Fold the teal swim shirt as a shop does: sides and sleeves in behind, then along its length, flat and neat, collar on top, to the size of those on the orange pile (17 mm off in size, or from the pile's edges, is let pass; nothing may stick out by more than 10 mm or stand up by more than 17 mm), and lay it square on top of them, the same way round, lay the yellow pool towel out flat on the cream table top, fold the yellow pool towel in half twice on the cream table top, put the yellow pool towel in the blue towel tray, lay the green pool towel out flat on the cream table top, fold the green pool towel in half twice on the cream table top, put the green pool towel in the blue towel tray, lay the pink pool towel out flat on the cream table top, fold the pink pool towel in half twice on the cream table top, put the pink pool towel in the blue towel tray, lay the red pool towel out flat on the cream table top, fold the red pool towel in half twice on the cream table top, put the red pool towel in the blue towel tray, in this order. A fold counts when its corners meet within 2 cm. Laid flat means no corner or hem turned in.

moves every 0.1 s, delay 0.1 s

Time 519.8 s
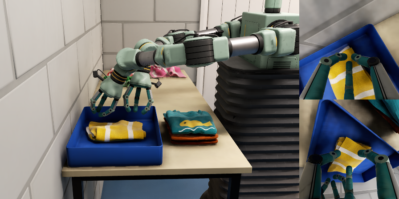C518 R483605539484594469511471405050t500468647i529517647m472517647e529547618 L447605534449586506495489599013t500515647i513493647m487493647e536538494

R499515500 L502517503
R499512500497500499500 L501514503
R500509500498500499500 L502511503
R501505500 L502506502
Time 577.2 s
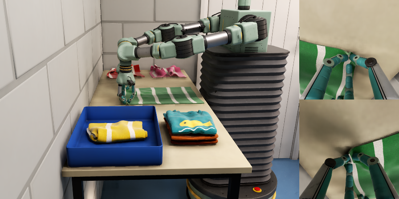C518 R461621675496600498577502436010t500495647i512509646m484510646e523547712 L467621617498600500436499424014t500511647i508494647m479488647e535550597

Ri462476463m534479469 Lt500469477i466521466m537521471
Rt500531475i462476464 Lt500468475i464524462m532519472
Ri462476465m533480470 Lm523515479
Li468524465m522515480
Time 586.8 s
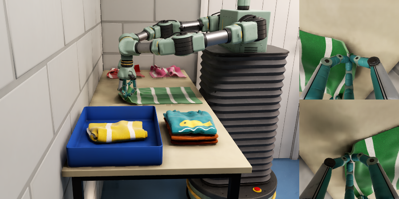C518 R463614675496600498576502435006t500495646i511508645m489509644e521542719 L469615622498600499436498423001t500511643i506496641m494496642e535546594

R513484503 L513484502
R514483503 L515483503501500499500
R515482503500500499500 L516482502
R517482503500500498500 L517481503500500499500
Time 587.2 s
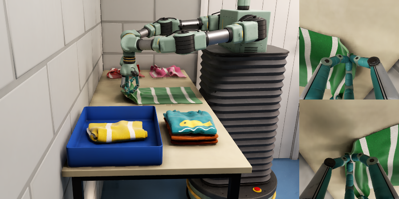C518 R467610675497600499576502435006t500495646i511508645m489509644e520538723 L472610622498600500436499423001t500510643i506495641m494496642e536544590

R518481503 L518481503
R519481503 L519481503500500499500
R520480503501500499500 L520481503
R521480504 L521480503
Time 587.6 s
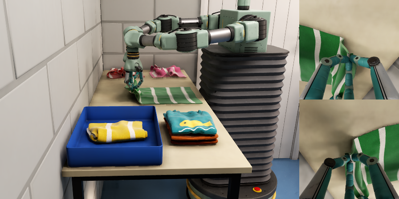C518 R472605676498600499576501435006t500495646i511508645m489509644e520534729 L477605623499600500436500423001t500510643i506495641m494496642e538541585

R522480504501500498500 L523481504500500499500
R523481504 L524481504
R524481504 L525481504
R525482504 L525481504501500499500
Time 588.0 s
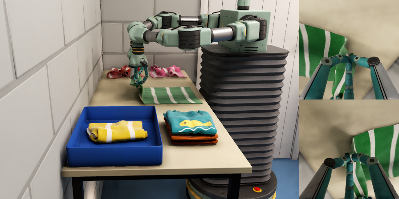C518 R478599677500600500576500435006t500495646i511508645m489509643e520530733 L484599624500600500436500423001t500510643i506495641m494496642e540538580

R525481504 L526482504
R526482504 L527482504
R528482504 L529482505
R529482505 L529482505
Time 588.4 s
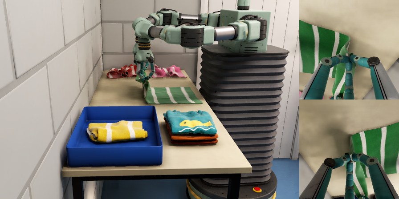C518 R486593678500600500576500435006t500495646i511508645m489509643e521526739 L492594625500600501436501423001t500511643i506496641m494496642e542535575

R530484505 L531484505
R531487505 L531486505
R531492505 L532491505
R531498505 L532497505
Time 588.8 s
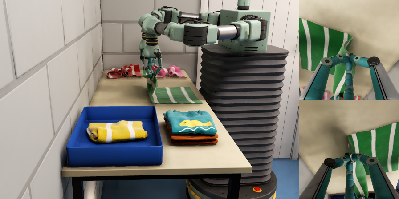C518 R495588679500600500576500435006t500495646i511508645m489509643e522522744 L501589626500600501436501423001t500511643i506496641m494496642e545533571

R531504505 L532504505
R531509504 L532509506
R531512504 L531512505
R530513504 L530513505
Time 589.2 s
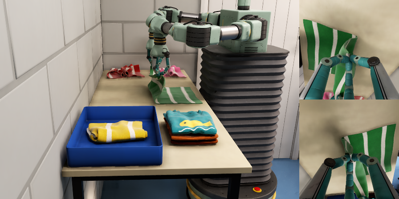C518 R504589680500600500576500435006t500495646i511508645m489509643e523523748 L511589628500600501436501423001t500511643i506496641m494496642e547534567

R528514503 L528514504
R527515503 L528514503
R526515503 L526515502
R525515503 L526515502
